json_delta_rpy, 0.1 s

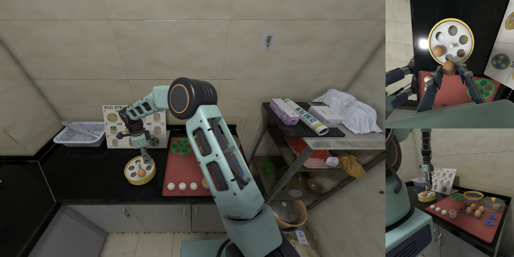R 483 375 151, 0 -1 -100, 93 36 -1, 40. Base. Camera 4 133 763, 75 -2 -66, -2 -100 0

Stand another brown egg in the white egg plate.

{"arm": {"position": {"x": -1.0, "y": 0.7, "z": -1.2}, "rotation": {"roll": 0.5, "pitch": 0.0, "yaw": 0.3}, "grip": 0.27}}
